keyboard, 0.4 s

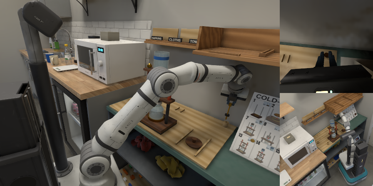R 514 355 730, 31 84 45, 82 0 -58, 15. Base. Camera 520, 1 40 92, 100 -4 0

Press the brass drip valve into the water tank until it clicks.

> a53 r17 s7 i10 e5 l7 x15
